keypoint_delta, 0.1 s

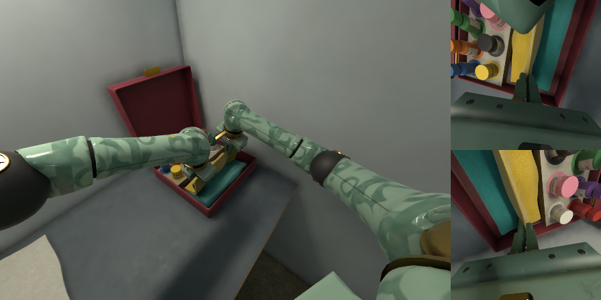R 12 462 519, -10 95 29, -76 -26 59, 4. L -86 461 385, -4 94 34, 76 25 -60, 4. Camera 564, 0 66 75, 100 0 0

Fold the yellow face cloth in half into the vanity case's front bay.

R509511493496500504503502498 L508511493496499504503502498
